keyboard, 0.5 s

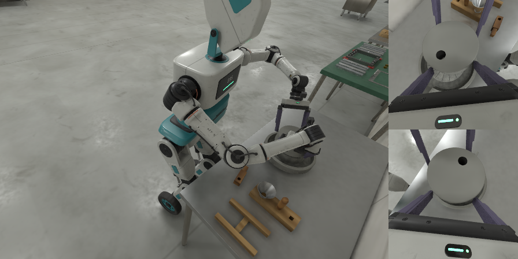R 540 708 633, 22 86 46, 88 3 -47, 128. L 576 703 767, -3 86 -51, -100 0 4, 128. Base. Camera 1599, 6 69 72, 100 -8 0

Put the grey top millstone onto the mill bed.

R> d27 w22 q1 L> d26 w23 q1 x1
